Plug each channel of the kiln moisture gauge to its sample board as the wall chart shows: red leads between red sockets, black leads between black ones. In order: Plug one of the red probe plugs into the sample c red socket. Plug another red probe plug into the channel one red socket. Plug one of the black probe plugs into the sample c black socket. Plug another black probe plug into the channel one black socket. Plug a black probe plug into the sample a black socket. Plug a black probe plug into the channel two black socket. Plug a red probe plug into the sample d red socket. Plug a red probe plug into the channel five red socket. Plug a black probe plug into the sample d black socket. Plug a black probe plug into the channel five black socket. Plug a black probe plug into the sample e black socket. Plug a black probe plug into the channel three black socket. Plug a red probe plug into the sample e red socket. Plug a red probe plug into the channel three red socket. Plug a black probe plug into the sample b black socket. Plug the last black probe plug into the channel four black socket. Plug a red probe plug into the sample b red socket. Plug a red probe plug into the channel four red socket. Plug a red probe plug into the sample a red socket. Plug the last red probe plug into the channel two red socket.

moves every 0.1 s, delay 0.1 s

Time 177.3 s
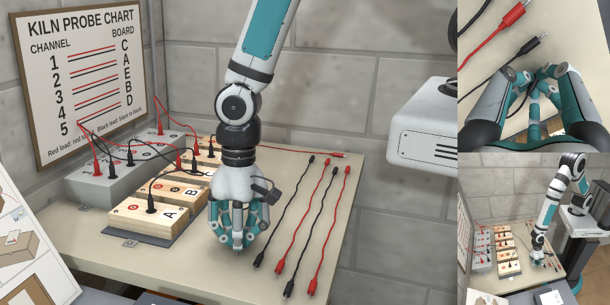C522 R500610424499600491407503537008t500488644i515495642m506509643r494511644l489494644e545456433

R499476524506517499500t500508496i494502497m493489493r506490493l511506492
R497483522504524499500t500508496i495501498m493490493r506491494l511506493
R496491518503530499500t500509495i493502496m491488491r507489492l513507491
R495497515501534500500t500511493i490503494m489487489r508487490l515507489
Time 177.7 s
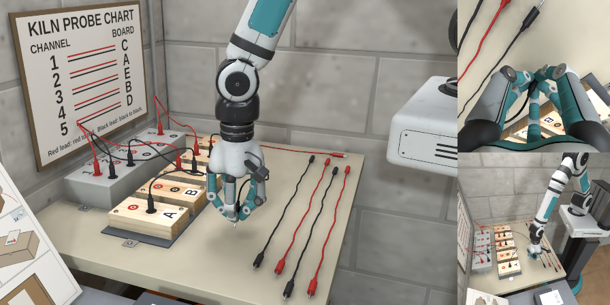C522 R499601433500600499419501558008t500488644i515495643m506509644r494510644l489495644e551450435

R495499514500535500500i489503494m489486488r509486490l516508489
R495500514501535500500
R495500514501535500500t500511493m489486489l515508489
R495500513500536500500
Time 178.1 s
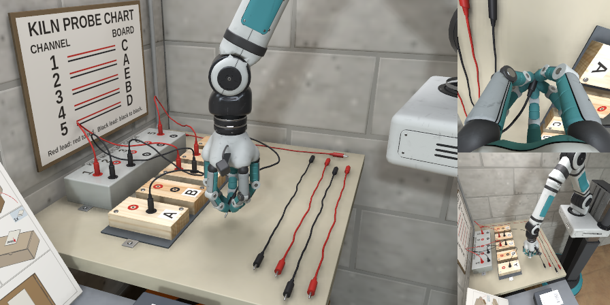C522 R496601440500600500459500591007t500488644i515495643m506509643r494510644l490495644e550451438

R495500513500536501500
R495499514500535501500
R495499514500535500500
R495500513500535500500
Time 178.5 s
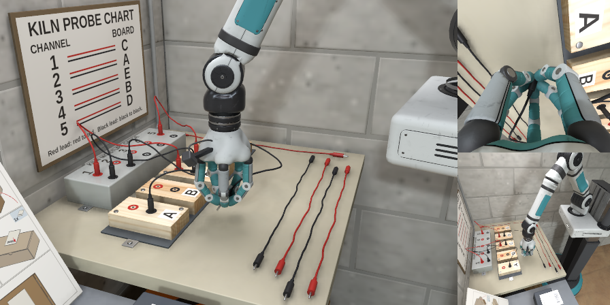C522 R494601446500600500512500599007t500488644i515495643m506509644r494510644l489495644e549452441

R494501513501534500500
R492502512501527500500t499511493i490502494m488487488r509487490
R488504511500518501500i486505492m490485489r509486489l516507489
R488504509500509501500
